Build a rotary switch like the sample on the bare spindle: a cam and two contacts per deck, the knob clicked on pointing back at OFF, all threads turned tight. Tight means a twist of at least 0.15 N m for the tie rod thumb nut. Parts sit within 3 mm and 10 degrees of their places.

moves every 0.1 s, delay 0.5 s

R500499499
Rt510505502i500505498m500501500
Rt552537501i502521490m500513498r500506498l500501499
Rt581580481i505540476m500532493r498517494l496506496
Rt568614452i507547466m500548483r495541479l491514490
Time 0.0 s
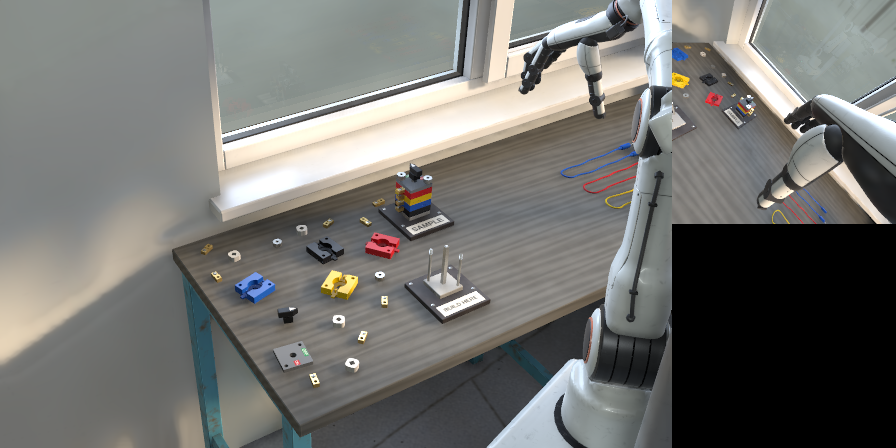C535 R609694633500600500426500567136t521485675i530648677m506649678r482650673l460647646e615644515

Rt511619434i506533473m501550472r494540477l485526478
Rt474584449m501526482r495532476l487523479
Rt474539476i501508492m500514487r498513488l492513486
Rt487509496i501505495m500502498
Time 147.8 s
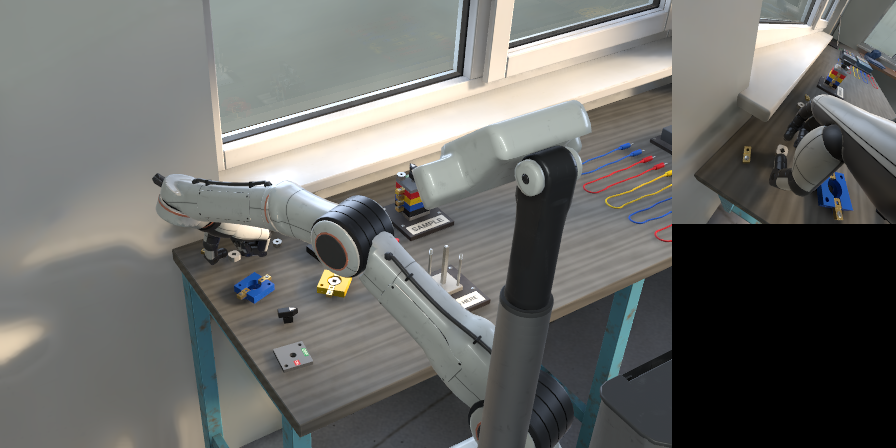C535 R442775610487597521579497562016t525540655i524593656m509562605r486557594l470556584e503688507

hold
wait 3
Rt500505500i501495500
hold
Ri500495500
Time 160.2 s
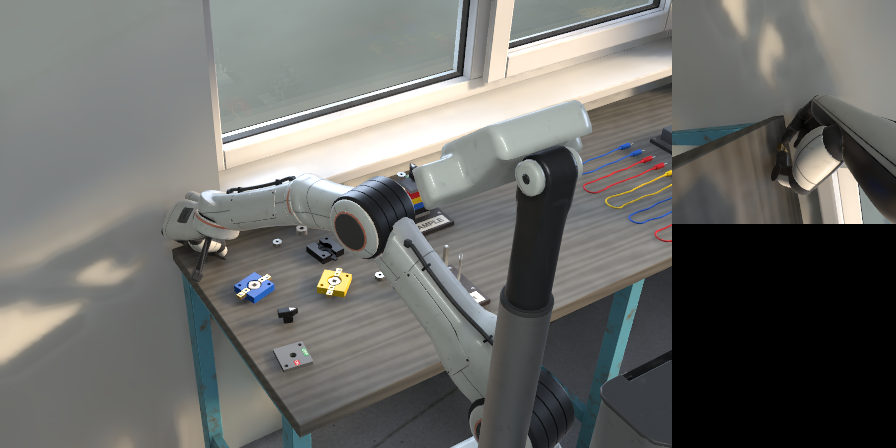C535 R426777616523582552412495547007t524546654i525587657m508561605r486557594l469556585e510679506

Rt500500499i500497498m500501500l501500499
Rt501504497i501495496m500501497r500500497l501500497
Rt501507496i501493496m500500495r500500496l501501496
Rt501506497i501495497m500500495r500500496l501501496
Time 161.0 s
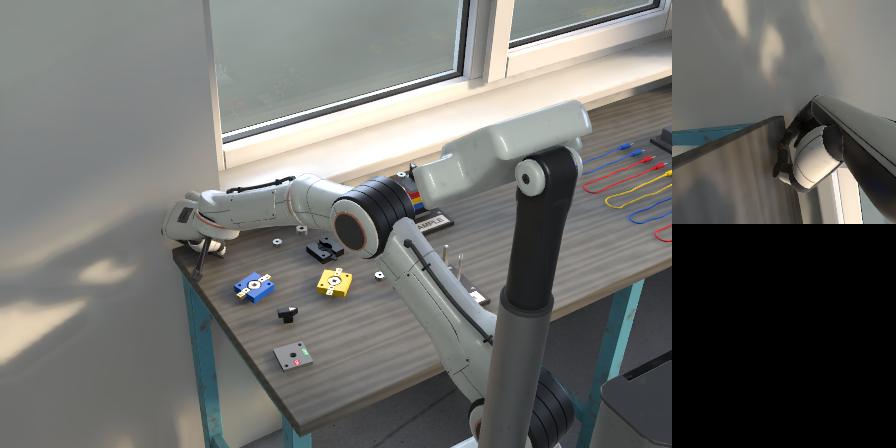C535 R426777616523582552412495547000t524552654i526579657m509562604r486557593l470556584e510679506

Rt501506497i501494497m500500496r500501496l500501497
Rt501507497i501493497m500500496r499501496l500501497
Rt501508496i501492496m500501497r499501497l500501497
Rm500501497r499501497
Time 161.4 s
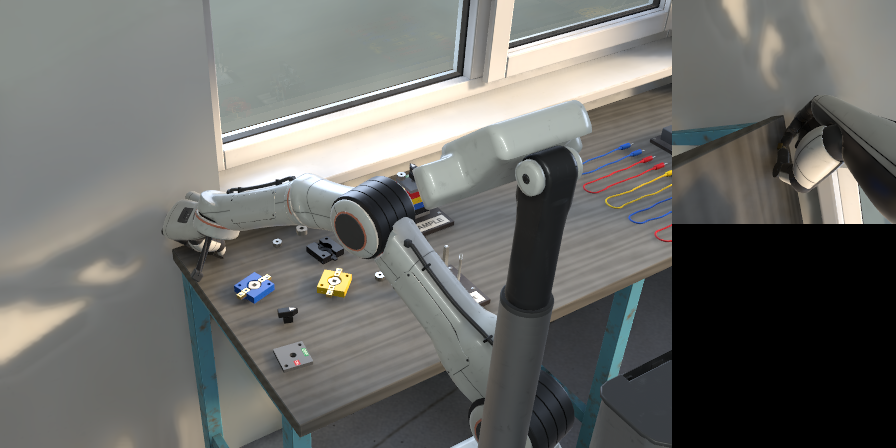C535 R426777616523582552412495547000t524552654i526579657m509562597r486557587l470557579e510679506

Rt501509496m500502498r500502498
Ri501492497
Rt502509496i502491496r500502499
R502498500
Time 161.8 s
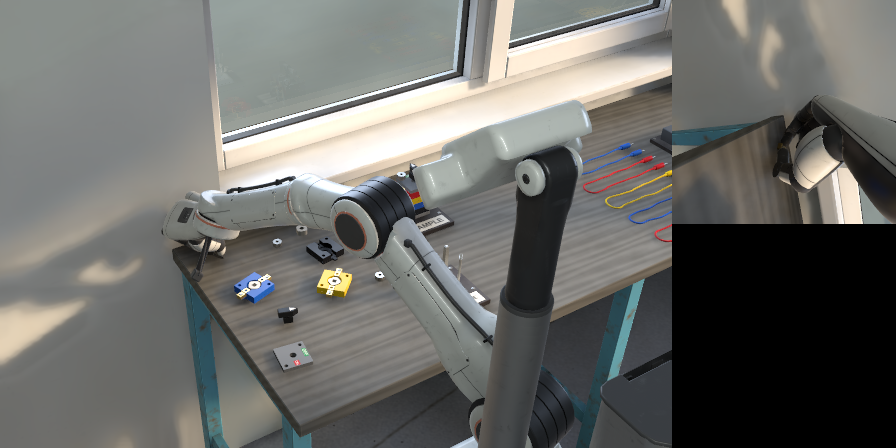C535 R426777616523582552412495547000t524552654i526579657m509562592r486558582l470558575e510679506

R502498499
R503498495t502508497i501493497
R504497490t501505498i500496498l500500499
R507497485t501504498i500497498
R509497480m500500501l501500500
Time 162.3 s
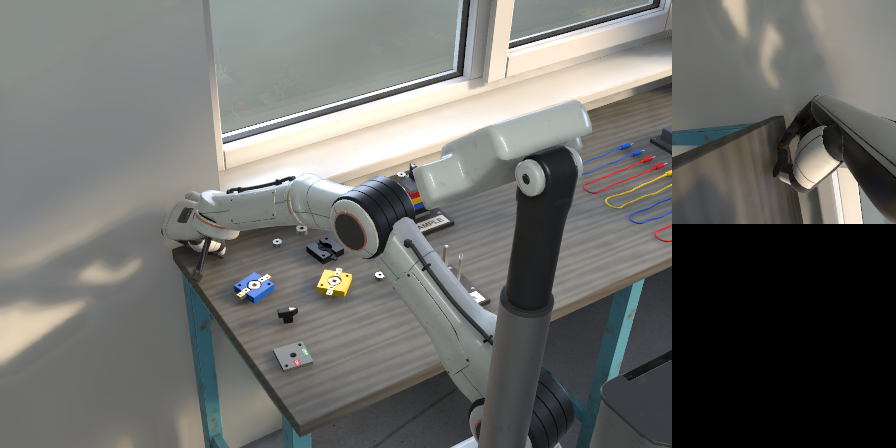C535 R426777616523582552412495547000t524552654i526579657m509564589r486560580l469559573e510679506

R509499479t501505498i501496498l501500501
R509500481t501506497i501495497
R507501486t501507497i501494497
R505501491t501508497i501493497m500500499
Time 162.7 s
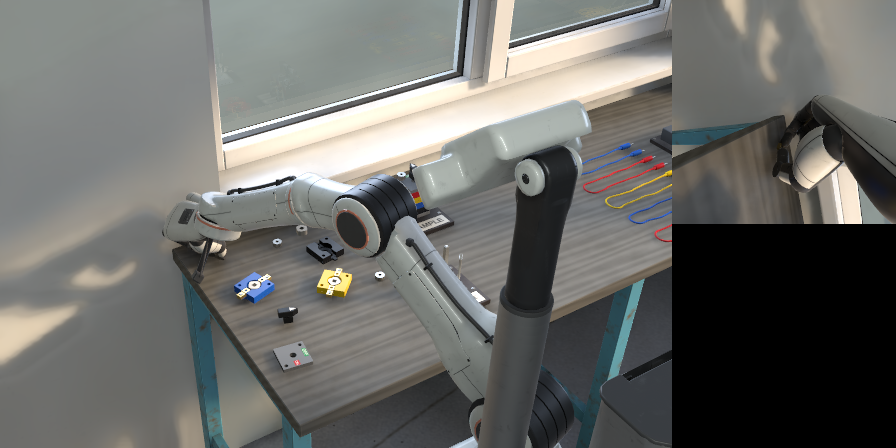C535 R427777614523582552412495547000t525552655i526579657m509564589r486561579l469559572e511677505

R503501495t501509496i501492496
Rt501506497i501494497
Rt501504498i501496498
Ri501495498
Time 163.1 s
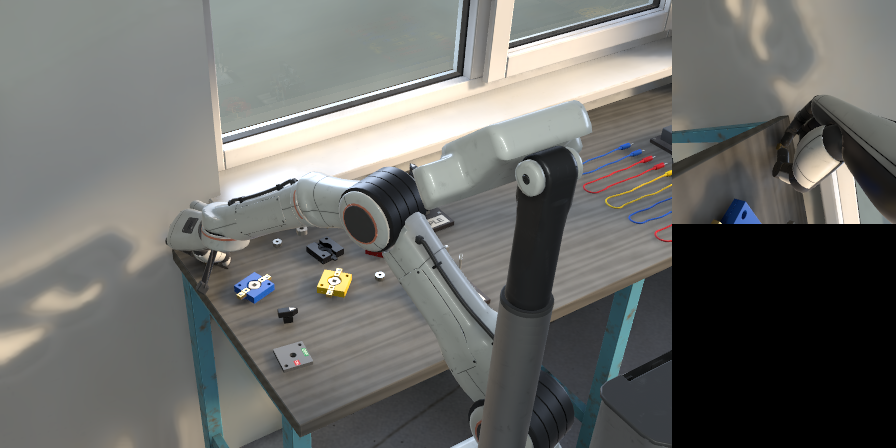C535 R430776606523582552412495547000t525552654i526579657m509564590r486561579l469559572e513671501

Rt501506497i501494497
Ri501493497
Rt501507496i501492496
Rt501508496
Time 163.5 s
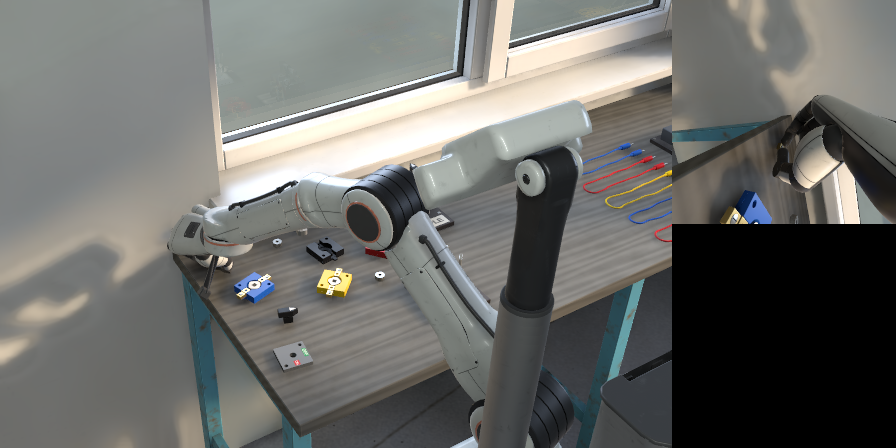C535 R431776604523582552412495547000t525552654i526580657m509564589r486561580l469559572e514669499

Rt501509496i502491495
Rt501505498i501495498
Rt500499500i500499500
Ri500501500
Rt500498500i500502500
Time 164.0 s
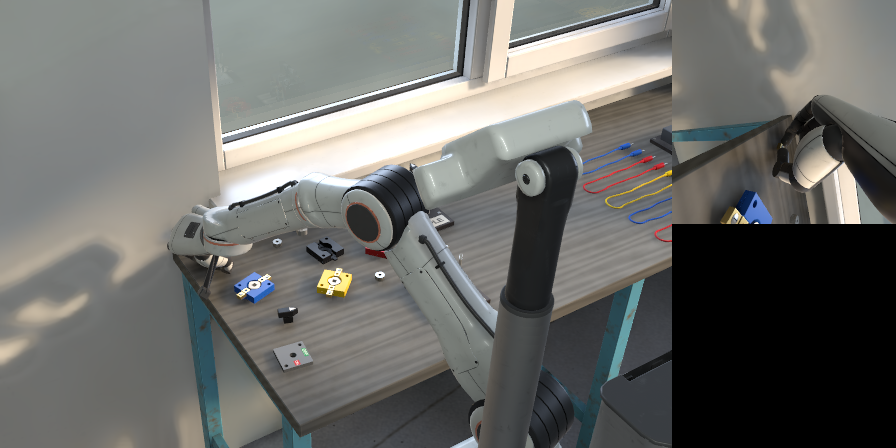C535 R431777604523582552412495547000t525552654i526579657m509564589r486561580l469559572e514669499

Rt500497500i499503500
Rt500497500i499503500
Rt500494500i499509500m500498506r500497504l501498503
Rt500496500i499507499m500499508r500496505l501496505
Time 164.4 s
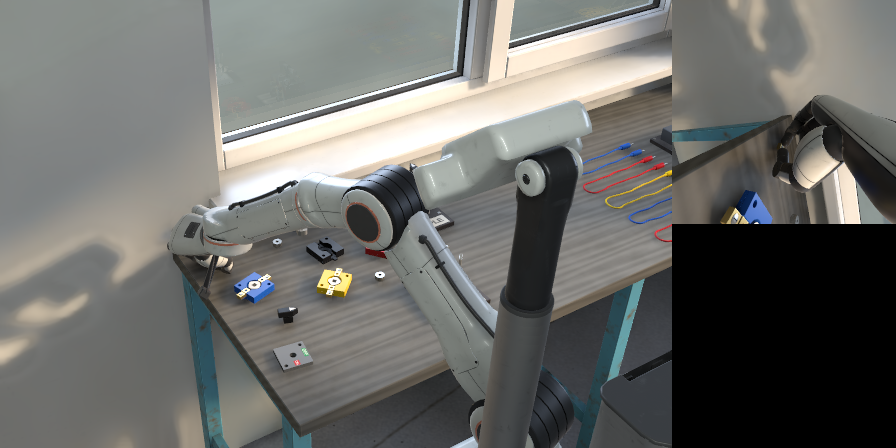C535 R431777604523582552412495547000t525552654i526579657m509564589r486561580l469559572e514669499

Ri500504499m500499508r500497509l501498507
Rm500500509r500499507l500499505
Rm500499507r500500506
Rm500499505r500500503l500500502
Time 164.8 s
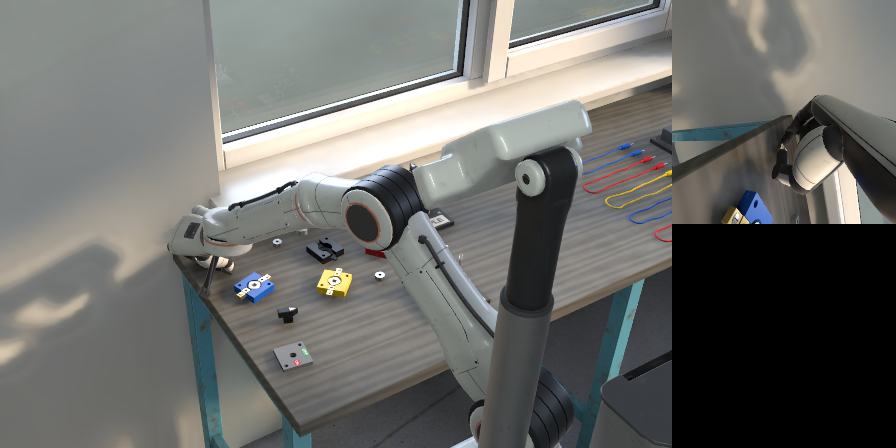C535 R431777604523582552412495547004t525548654i525583657m509564589r486561580l469559573e514670499

Rm500500503r500500503l501500502
Rr500500503l501500502
Rl501500503
R501496500500501501500t500494500i499506500
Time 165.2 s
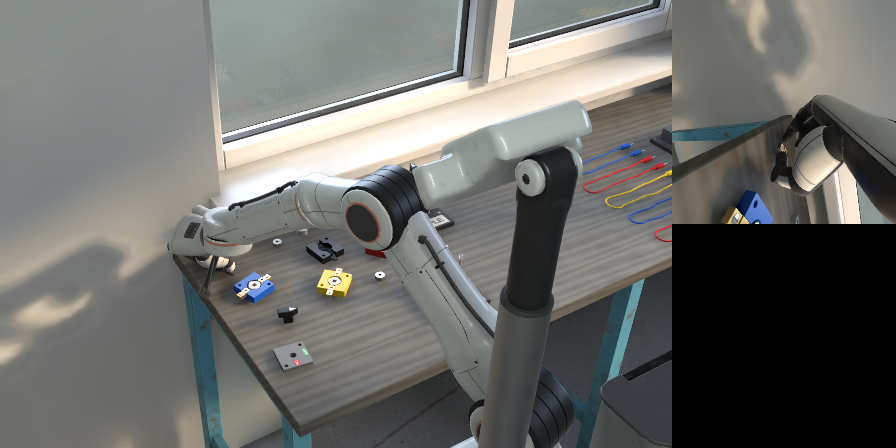C535 R431777604523582552412495547010t525545654i525589656m509562601r486557589l469556580e514670499

R501492500499503501500t499492500i498507500
R501487500497508502500i499506500
R501483501493515505500
R501482501491520507500
R502482502490524509500
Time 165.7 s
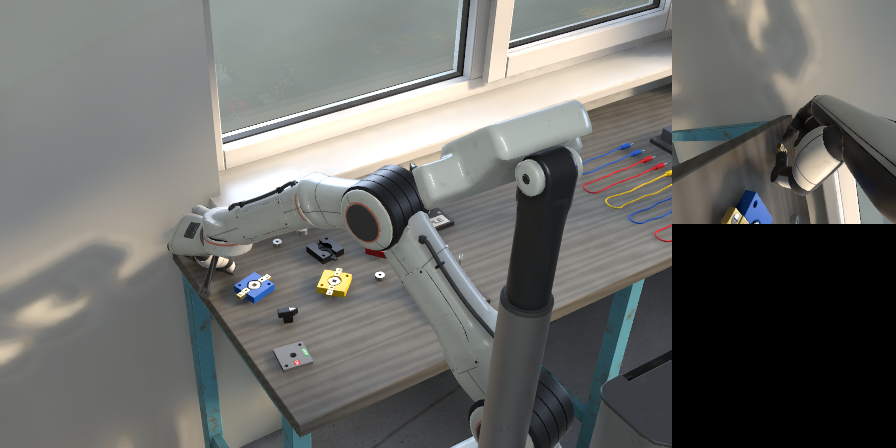C535 R431777604523582552412495547009t525545654i525589656m509562605r486557594l470556583e514669499

R502484501491526510500
R503484502492526511500
R503483501493526512500
R504483501494526512500
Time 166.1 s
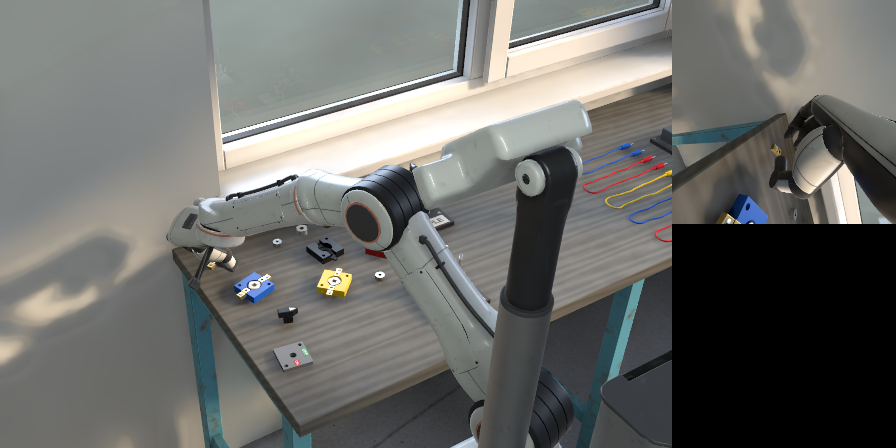C535 R432772604526586544419494558021t524537654i524596656m509562605r486557594l470556584e514669499

R504484501496526513500
R504485501497526513500
R505487500499526513500
R505492499500525513500
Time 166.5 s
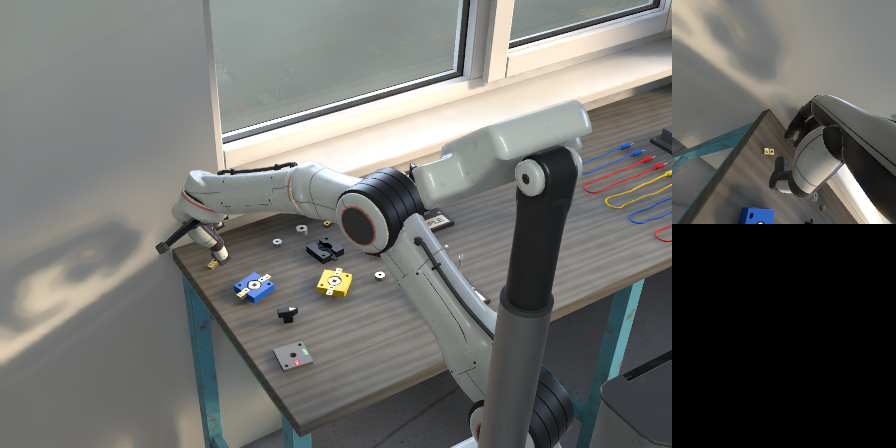C535 R432766603524595521447494585021t524537654i524596656m509562605r486557594l470556584e512671500

R505502498501525512500
R504514498502524512500
R503524498503522511500
R503527498504519509500
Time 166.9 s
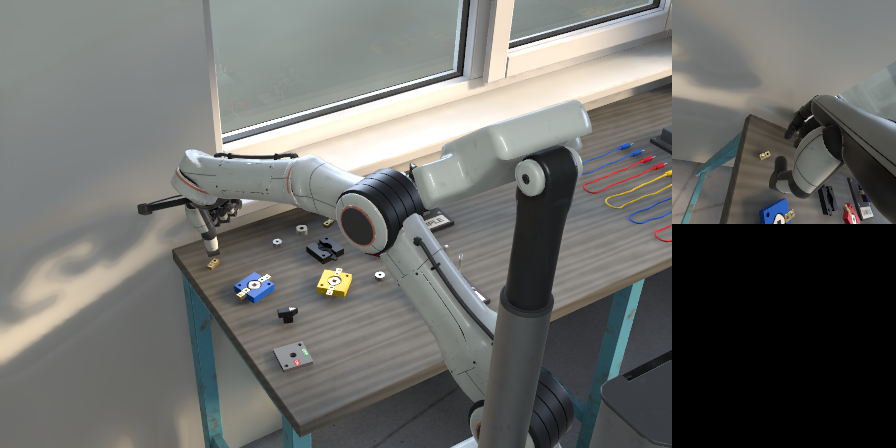C535 R432760603509599507485494599021t524537654i524596656m509562605r486557594l470556584e512671500

R503523497503514506500
R503516498503510504500
R502509499502507503500
R501505499
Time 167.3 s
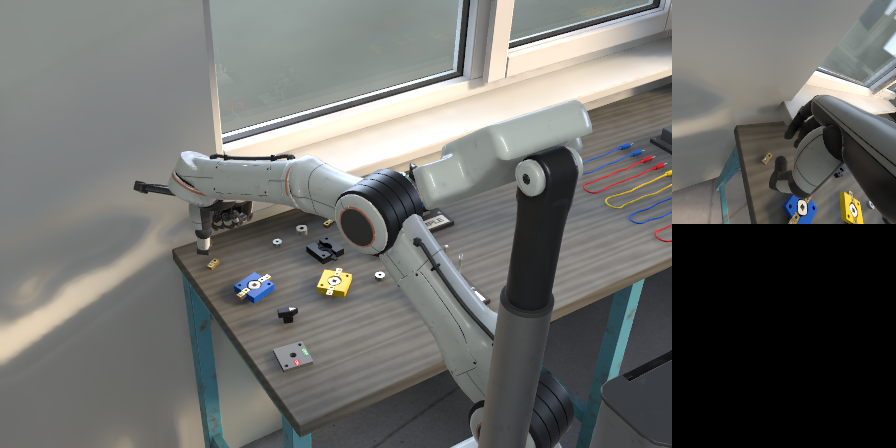C535 R433761602491599508524494597021t524537654i524596656m509562605r486557594l470556584e511671499

R501500499500501500500
hold
R501499500
hold
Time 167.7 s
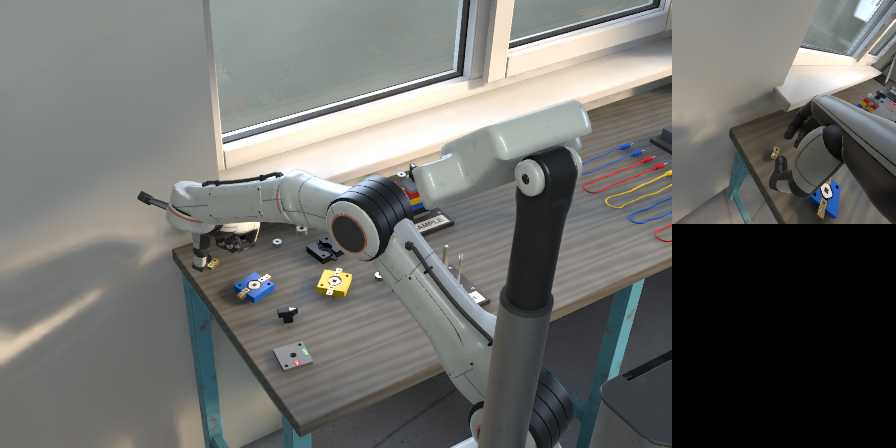C535 R433770602483597516547494588021t524537654i524596656m509562605r486557594l470556584e508674499

hold
hold
hold
R501499499
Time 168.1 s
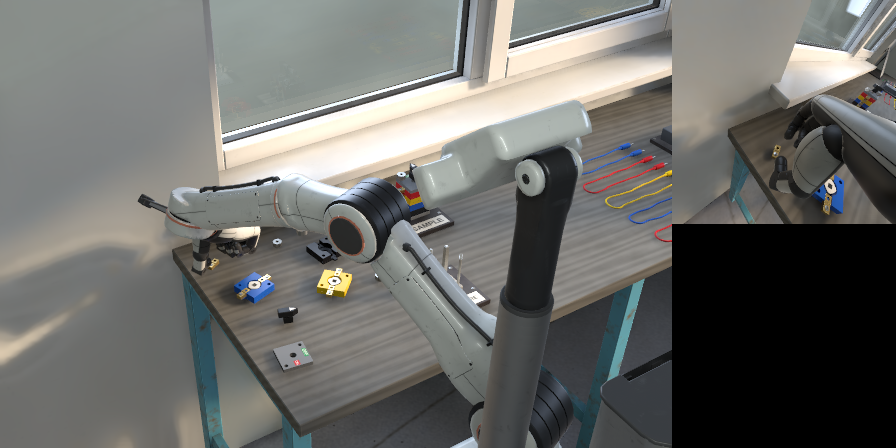C535 R433772602482597517550494587021t524537654i524596656m509562605r486557594l470556584e508675499

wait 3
R500502501
R498505502
R497509503
R497510503
R498508501
R500504500
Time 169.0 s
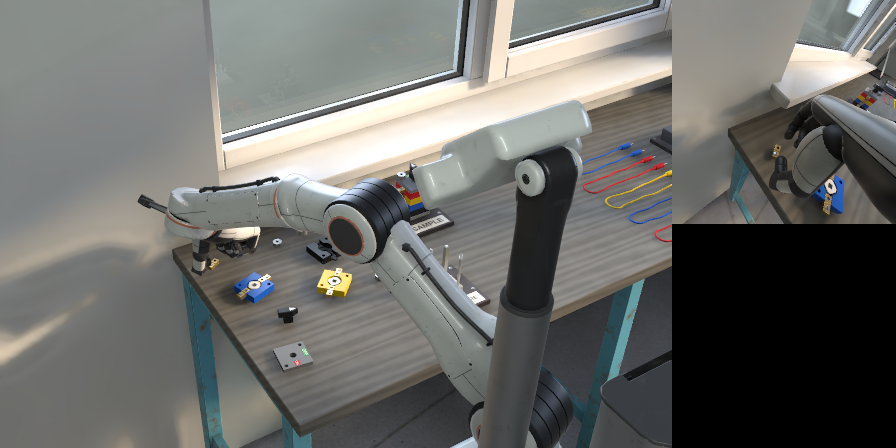C535 R433772602482597517549494587021t524537654i524596656m509562605r486557594l470556584e508675499

hold
hold
hold
R501499500
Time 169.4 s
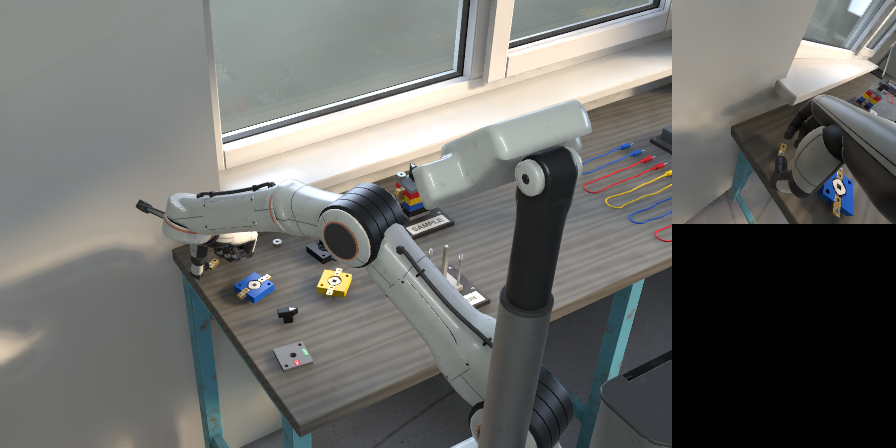C535 R432776603483597517549494587021t524537654i524596656m509562605r486557594l470556584e506678501

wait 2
Rt501507500i501495500
R501498500500499501500
Ri500495500
Rt500501500i500495500
Ri500495500
Rt500501500i501495500
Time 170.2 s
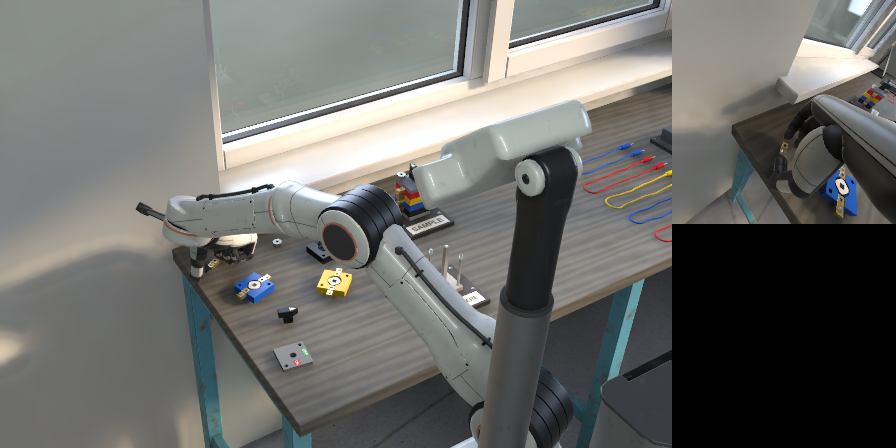C535 R431777603482597517549494587021t524537654i524596656m509562605r486557594l470556584e505679501

Rt500503500i501495500
Rt500504500i501495500
Rt500501499i500498499
R501500500t500504498i500495497m500500498r500500497l500500498
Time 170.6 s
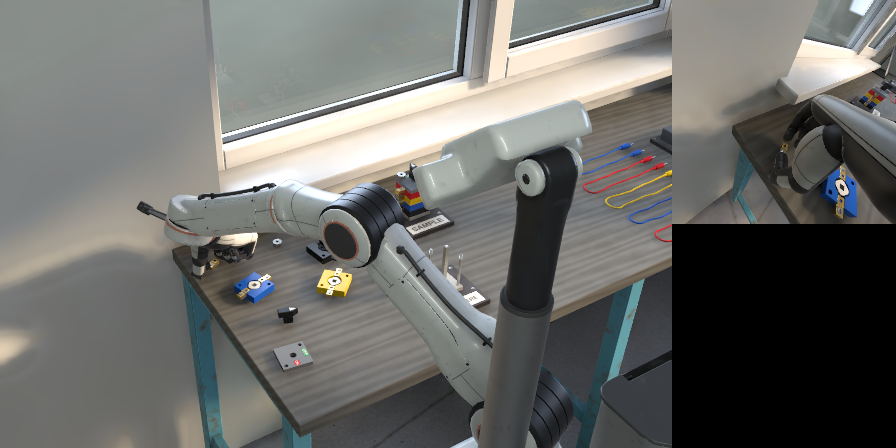C535 R431777603481597517549494587012t525543654i525590657m509562605r486557594l470556584e506678501

Rt501508496i501492495m500500495r500500496l501500496
Rt501509496r500500496
R501498500t501510496i502490495m500500495r500500496l501501496
R503495500500499500500i502490496m500500496r500500496l501501496
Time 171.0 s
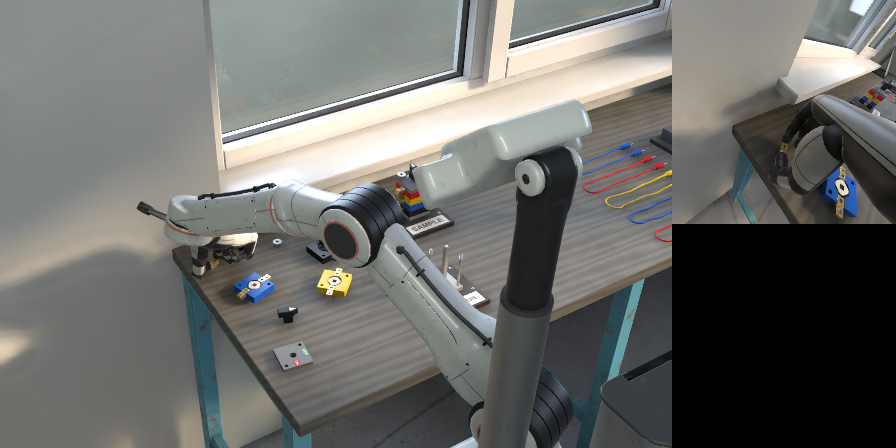C535 R431777603481597517549494587009t524544655i525586658m509562605r486557594l470556584e506678501

R508489501500497499500m500500496r500500496
R520481502500490498500m500500496r500501496l500501497
R532476504499483496500m500500496r500501496l500501497
R544478505498478495500m500500496r499501496l500501497
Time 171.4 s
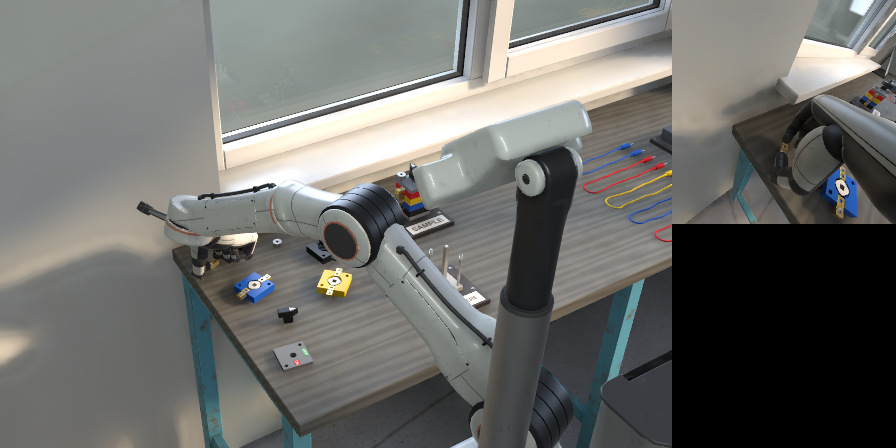C535 R431777603481597517549494587009t524543655i525586657m509562601r486557590l470556581e506679501

R551484506498475494500m500501496r499501497l500501497
R556490506499473494500
R553493505500473494500m500502498r500502498
R544495504500478495500
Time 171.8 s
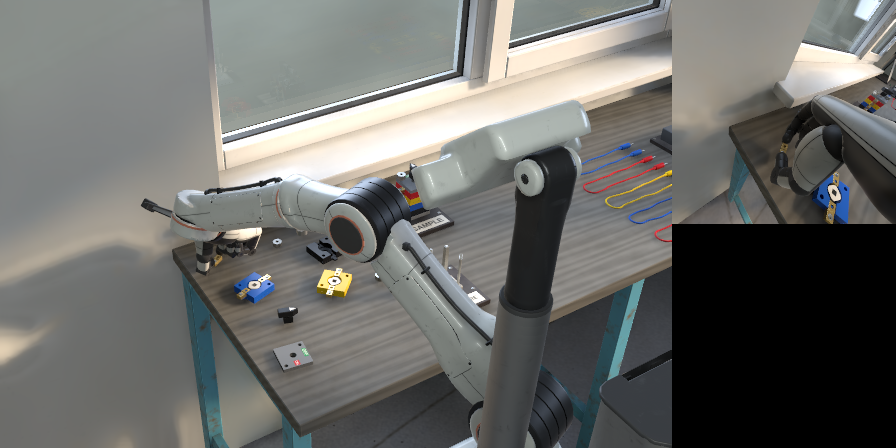C535 R435773604482597516542493590009t524544655i525586657m509562595r486557585l470557577e510674500

R534496503500483496500
R529497502500485496500r499502499l500501500
R528497502501486496500
R525498502501488497500
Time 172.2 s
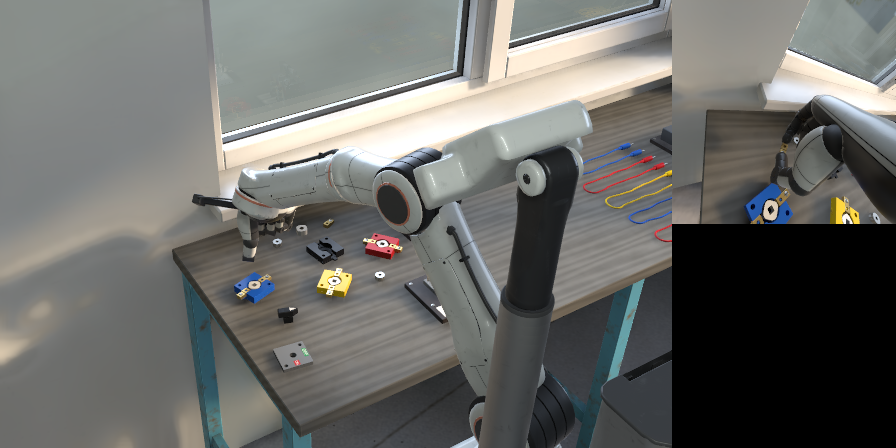C535 R456767605487599508506493600010t524544655i525586657m509563590r486558581l469559573e527660497

R521500502500490498500
R520502501500490498500
R519501501501490498500
R520501501501490498500
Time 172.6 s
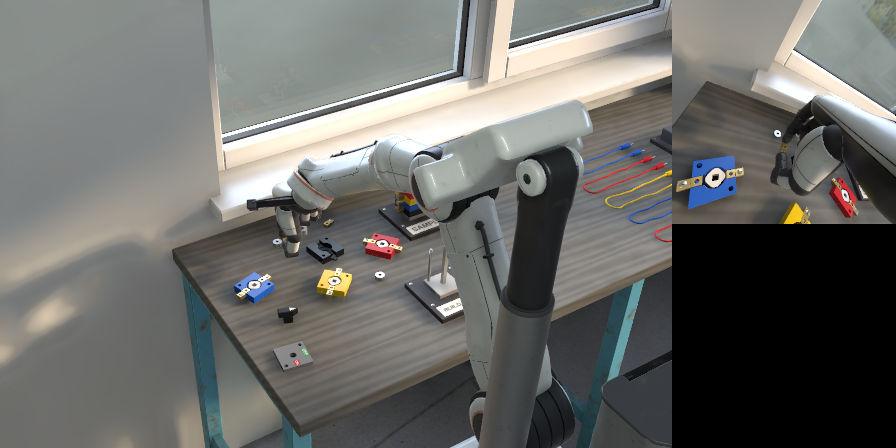C535 R472765607493600506477492597010t524544655i525586657m509564589r486560580l469559572e537654496

R519504501501490498500
R518507501501491498500
R518508501501491498500
R516508501501492499500
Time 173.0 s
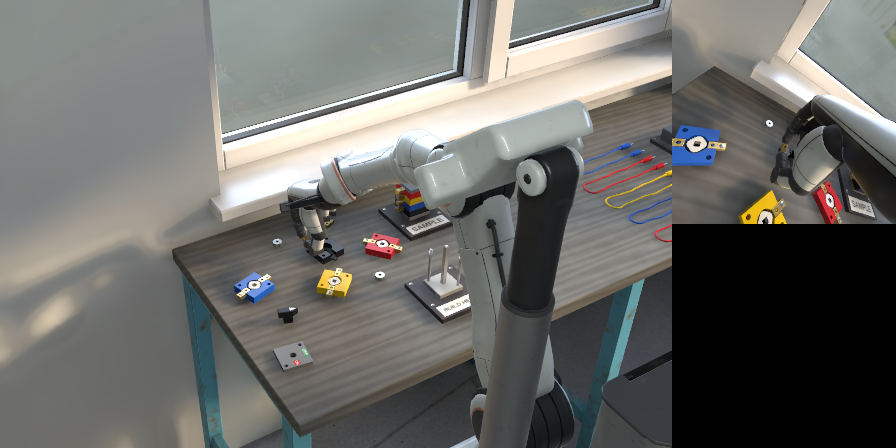C535 R482766608496600506460492591010t524544655i525586657m509564589r485561580l469560572e543653495

R512508501501494499500
R506506500
R503503499500499500500
R501501499
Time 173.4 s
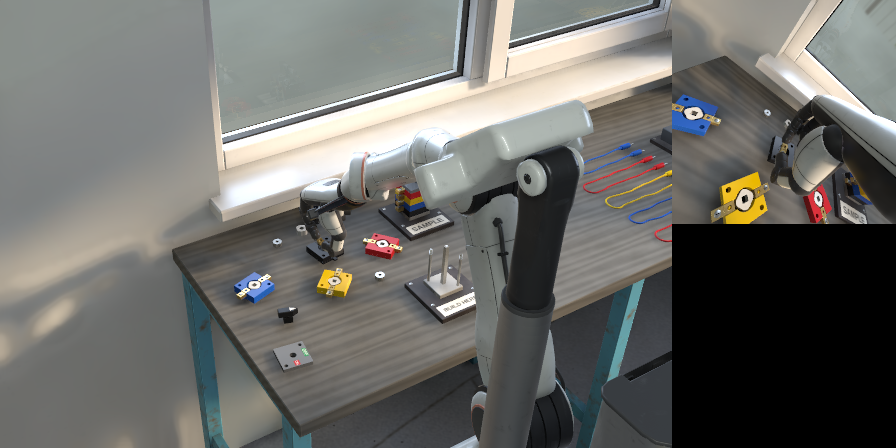C535 R490768609498600508447492585010t524544655i525586657m509564589r485561580l469560572e546653496

hold
hold
hold
hold
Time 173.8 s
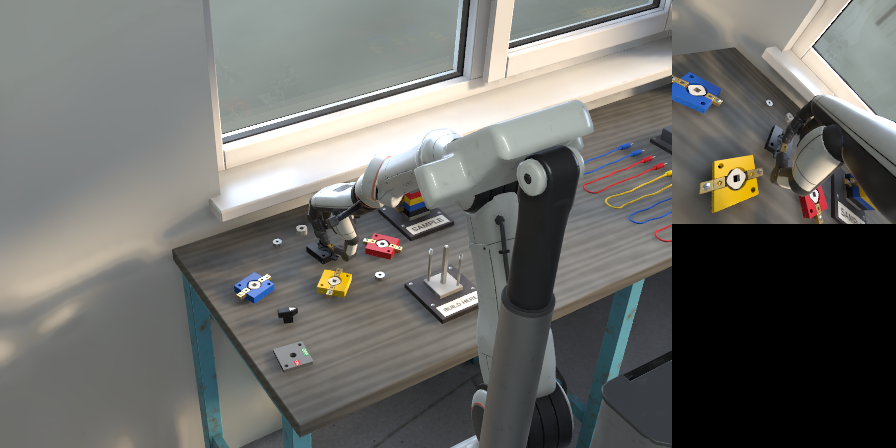C535 R495771609499600509440492580010t524544655i525586657m509564589r485561580l469560572e548653498

hold
R500500499
hold
hold
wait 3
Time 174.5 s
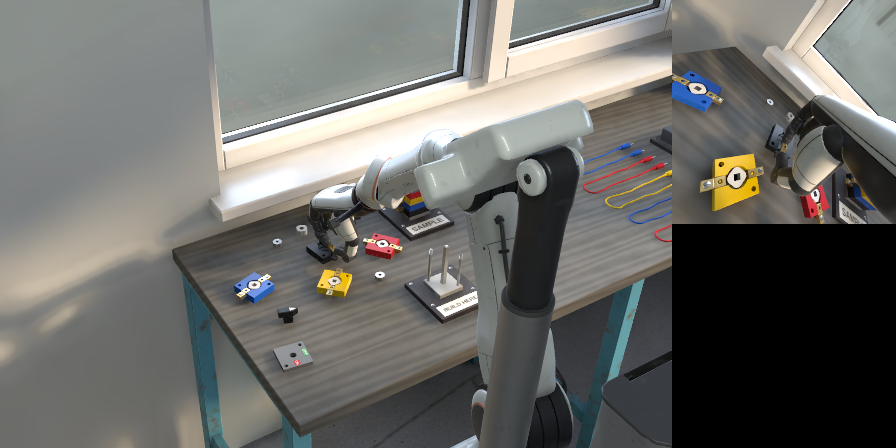C535 R495772609499600509440492579010t524544655i525586657m509564589r485561580l469560572e548653499

hold
R500499500500499500500
R500500500500498500500
R501502500
R501503499
hold
R500500499
R500500499499500501500
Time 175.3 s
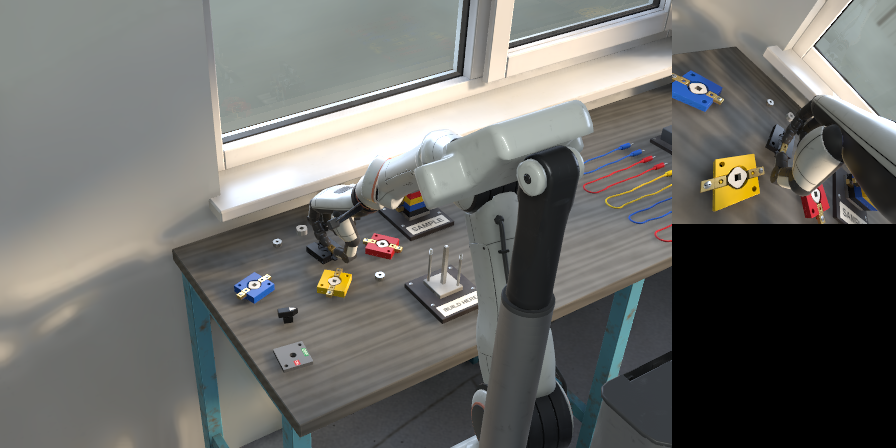C535 R495772609499600509439492579010t524544655i525586657m509564589r485561580l469560572e548654499

R500500499497500503500
R501499500496500506500
R502499500494501508500
R502499500493502509500
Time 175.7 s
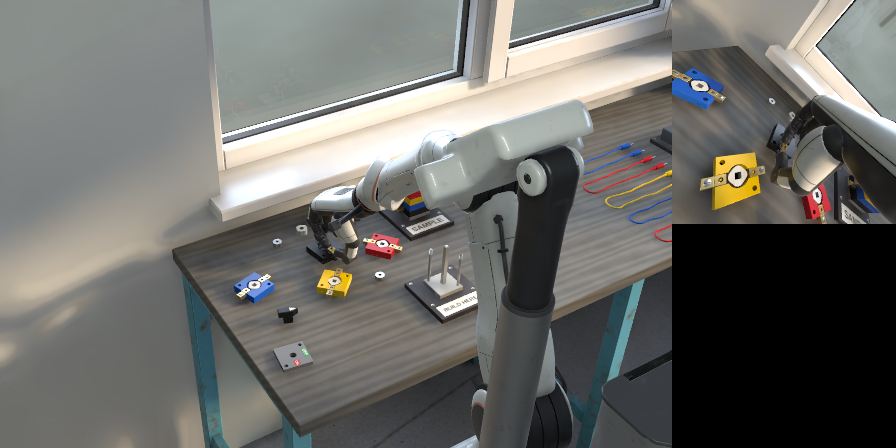C535 R495773609499600509438493578010t524544655i525586657m509564589r485561580l469560572e548654500

R501499501493501509500
R502500501493501509500
R502501500494501508500
R502502500495501507500
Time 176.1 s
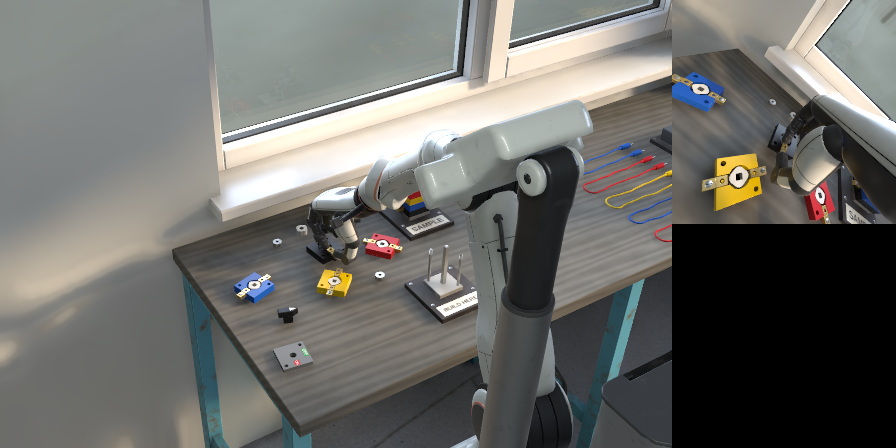C535 R494774609495600505438493579010t524544655i525586657m509564589r485561580l469560572e548655501

R501503500497500505500
R501502500
hold
hold
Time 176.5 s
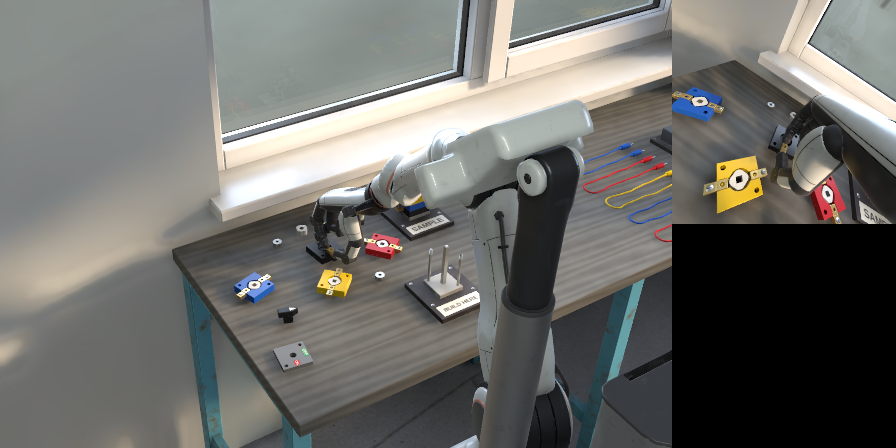C535 R494774609482598495441493580010t524544655i525586657m509564589r485561580l469560572e550657505

hold
Rt501505498i501495497
Rt500501500i500499500
Rt500499500i500501500
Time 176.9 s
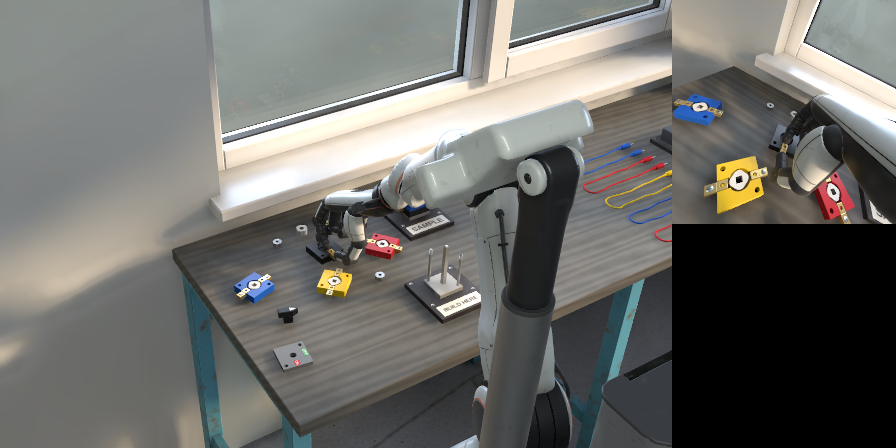C535 R494775609475596491441493581010t524544655i525586657m509564589r485561580l469560572e551659508

Rt500498500i500502500
Rt500497500i500503500
Rt500496500i499506500m500498506r500497504l501497503
Rt500499500m500499508r501496505l500498504
Ri499503499m500500508r500498508l501497508
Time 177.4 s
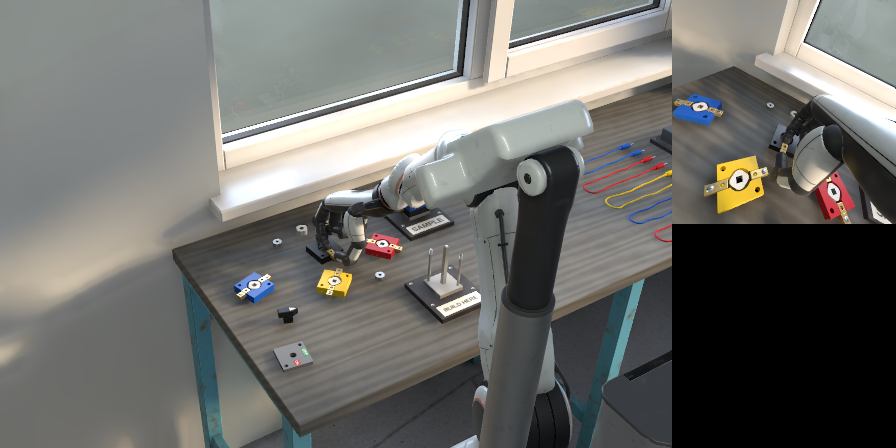C535 R494775609475596491442493581010t525543655i525586657m509564589r485561580l469560572e551659508

Rm500500508r500499505l500499505
Rm500499507r500500503
Rm500499506r500500503l501500502
Rr500500503l501500502
